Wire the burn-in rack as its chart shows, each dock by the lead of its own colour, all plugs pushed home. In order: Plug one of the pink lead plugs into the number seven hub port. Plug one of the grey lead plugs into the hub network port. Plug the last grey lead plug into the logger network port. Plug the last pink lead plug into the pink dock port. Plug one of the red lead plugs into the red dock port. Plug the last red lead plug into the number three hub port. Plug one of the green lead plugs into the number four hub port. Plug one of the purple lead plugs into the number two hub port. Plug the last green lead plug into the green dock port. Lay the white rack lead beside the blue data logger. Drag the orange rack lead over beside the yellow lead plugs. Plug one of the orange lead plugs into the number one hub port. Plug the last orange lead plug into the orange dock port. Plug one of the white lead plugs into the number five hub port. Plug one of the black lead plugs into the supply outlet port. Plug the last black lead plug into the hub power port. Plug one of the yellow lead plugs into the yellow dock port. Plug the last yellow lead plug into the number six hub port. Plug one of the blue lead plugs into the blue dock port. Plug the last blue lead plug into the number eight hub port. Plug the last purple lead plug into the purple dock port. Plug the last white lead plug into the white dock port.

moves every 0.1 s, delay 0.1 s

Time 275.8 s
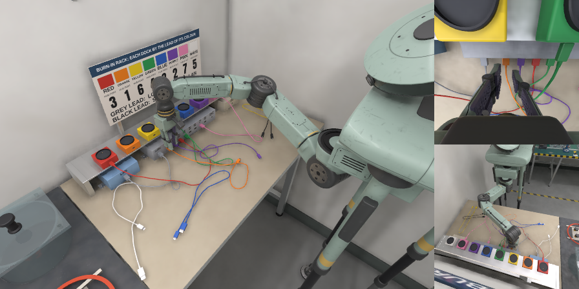C542 R451664435500600500565500576022e539617452

hold
hold
hold
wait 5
R507495495500504500500
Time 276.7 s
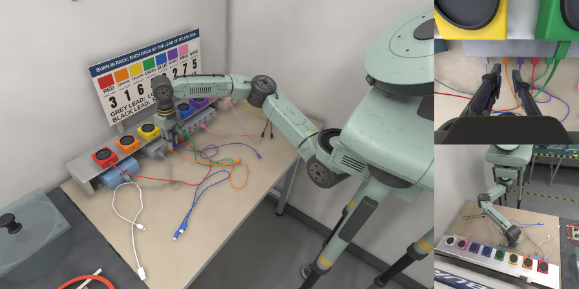C542 R451663435500600500565500576022e539616452

R515489490500508500500
R524485485500513500500e519485506
R529485483499517500500
R530488485499519500500
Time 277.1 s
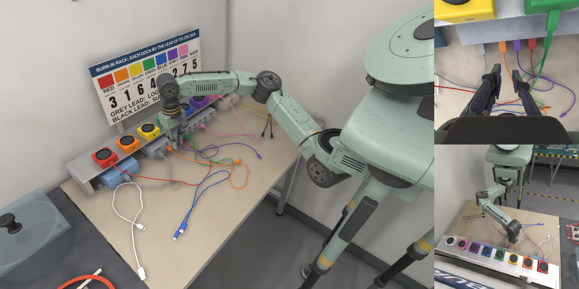C542 R458659430500600501575500567022e543613453

R530493490500519499500
R531498494500518499500e522500511
R532501498499518499500
R532502500499519499500
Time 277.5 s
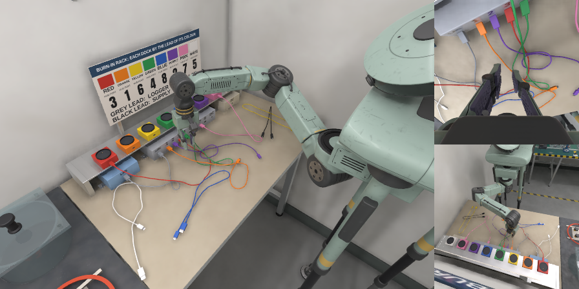C542 R471657426499600501590500544022e553609457

R530501499499519499500
R531501498500519499500e525501509
R531501498500518500500e523510511
R531502497499518500500
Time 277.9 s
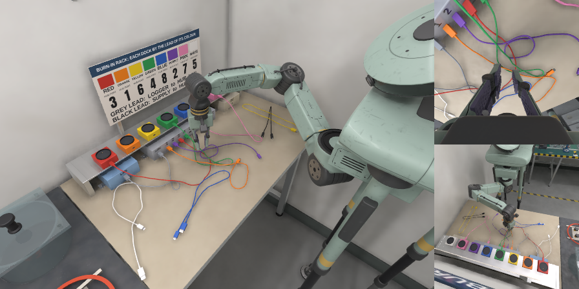C542 R484657426500600501598500518022e564609461

R530502497499519499500
R530504497500519499500
R528506498500518499500
R526510498499518499500
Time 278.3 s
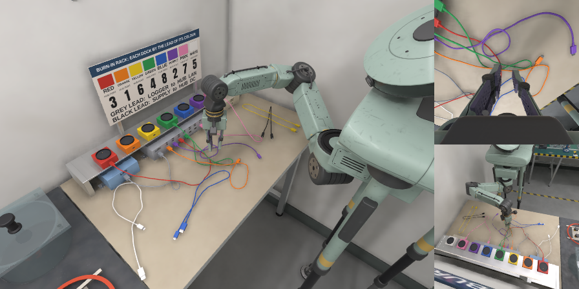C542 R496659424500600501600500491022e575609464

R526512497499519499500e521507506
R526512496500519500500e519514508
R525511497500518500500
R525512497500518500500
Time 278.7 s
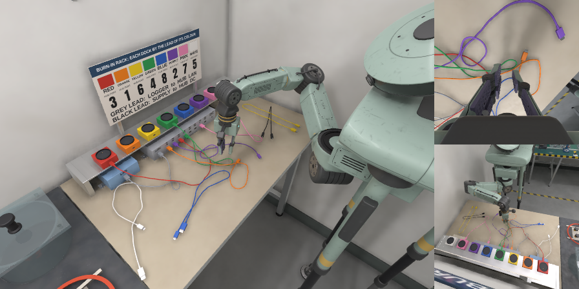C542 R507663423500600500593500464022e585612466

R524513497500518499500
R518514497500513499500
R511513498499508500500
R505508499
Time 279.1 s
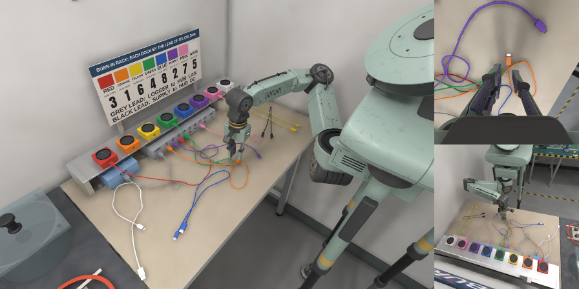C542 R516669422500600500583500445022e594612466

R502503500500501500500
R500500500
hold
hold
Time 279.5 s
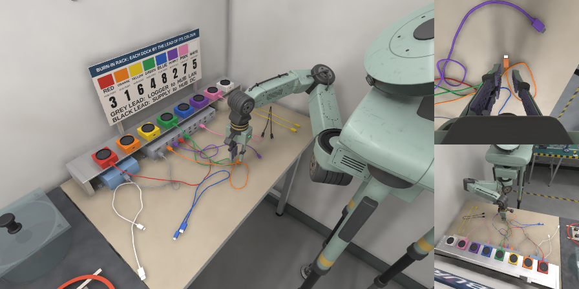C542 R517670421500600500582500443022e596613466

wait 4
R502502502500500500497
R504504505
R506507509
R506509511
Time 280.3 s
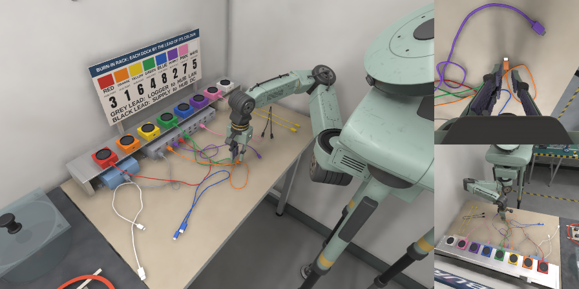C542 R518671423500600500582500443019e597613466

R506511510
R505512508
R503511505
R501508501
